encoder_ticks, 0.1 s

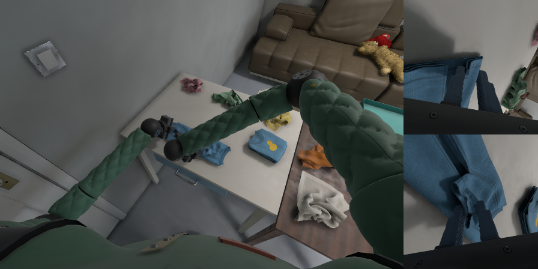R joints 76 6 -123 104 -134 102 67, 594 53 803, 49 -48 -72, 51 -51 69, 20. L joints 7 33 -26 109 25 -54 -79, 735 225 795, 65 -28 -71, 65 -28 71, 20. Torso joints 811. Base. Head 6 53. Camera 136 11 1561, 59 6 -81, 10 -100 0
2909,2119,651,3233,522,3205,2805,20,2127,2428,1752,3285,2337,1439,1145,20,811,0,0,2048,2112,2654

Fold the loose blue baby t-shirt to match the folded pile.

2911,2116,656,3240,528,3213,2808,20,2121,2436,1756,3299,2340,1434,1150,20,811,0,0,2048,2112,2654
